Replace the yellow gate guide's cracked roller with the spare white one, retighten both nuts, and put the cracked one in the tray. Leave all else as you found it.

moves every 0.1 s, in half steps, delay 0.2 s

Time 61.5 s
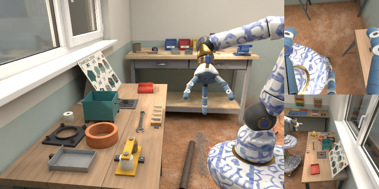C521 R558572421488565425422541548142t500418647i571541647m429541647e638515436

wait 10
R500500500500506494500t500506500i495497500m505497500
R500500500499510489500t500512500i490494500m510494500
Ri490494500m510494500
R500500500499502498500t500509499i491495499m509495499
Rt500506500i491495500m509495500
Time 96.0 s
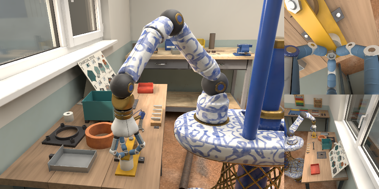C521 R487614407500600500525500403022t500481632i516509632m484509632e529508461

R500500500500618500500
R500500500500618500500
R500500500500618500500
R500500500500618500500
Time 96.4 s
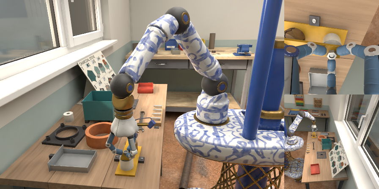C521 R487614407500600501442501418023t500480633i517510633m483509633e534506456

R500498500500618500500
R500498500500618500500
R499500502499618502500
R499500502499618502500
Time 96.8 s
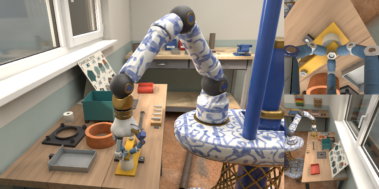C521 R487614407501600500400501503023t500480633i517510633m483509633e538505450

R502500501500618500500
R502500501500618500500
R500500500500618500500
R500498500500618500500
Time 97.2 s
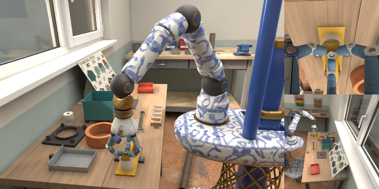C521 R487614407500600500430500571023t500480633i517510633m483509633e541505446

R500500500500618500500
R500500500500610500500
R500500500500568500500
R500498500500526500500
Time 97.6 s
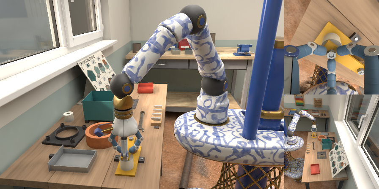C521 R487614407501600500509500600023t500480633i517510633m483509633e544505441

hold
hold
R502500499500502500500t500503500i497499500m503499500
R502500501500508500500t500505500i496497500m505498500
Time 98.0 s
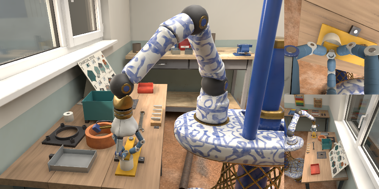C521 R487614407501600500530500595023t500480633i517510633m483509633e546506440

R500500500500510500500t500505500i496497500
R500500500500512500500t500504500i496497500m505497500
R500500500500512500500t500499500i499500500m505497500
R500500500500502500500t500501499i497499498m502498498
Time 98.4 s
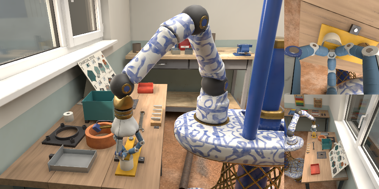C521 R487614407501600500536500593015t500485633i514508633m487508633e546506439

R500500500500458500500t500503497i494497496m504497496
R499500502500412500500
R500498500500390500500m505498496
R500498500500384500500t500504498i495496496m506498496
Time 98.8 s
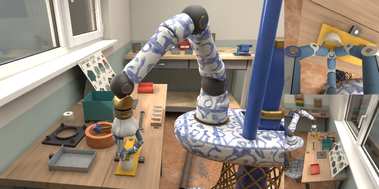C521 R487614407501600500518500598014t500485632i513508633m488507633e546506440

R500498500500384500500i494495496m506497496
R500498500500384500500i494495495m507497495
R500498500500384500500
R500498500500384500500
